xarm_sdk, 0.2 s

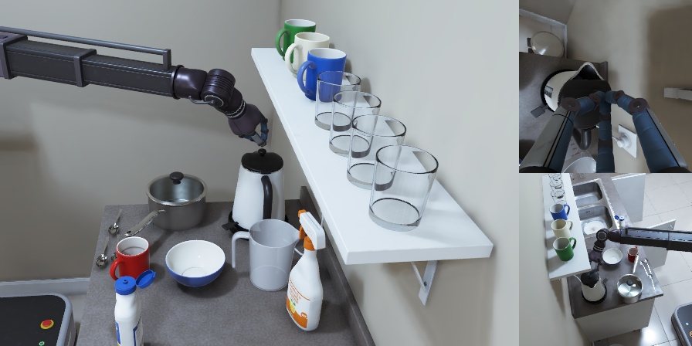R 955 -253 1191, 53 41 -75, 82 -46 33, 0, tips 0 -8 147, 7 3 147, -6 3 148. Camera 728 -1515 1801, 16 86 -49, 99 -15 6
arm.set_servo_cartesian([955.0, -253.1, 1190.7, 156.0, -35.3, 75.2])
arm.set_gripper_position(0)
arm.move_thumb(0.0, -8.2, 147.1)
arm.move_index(6.8, 3.1, 147.3)
arm.move_middle(-5.8, 3.0, 147.5)

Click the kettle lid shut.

arm.set_servo_cartesian([955.0, -253.1, 1177.7, 156.0, -35.3, 75.3])
arm.move_thumb(0.0, -4.1, 145.0)
arm.move_index(1.8, 0.1, 144.3)
arm.move_middle(-0.6, -0.8, 144.5)
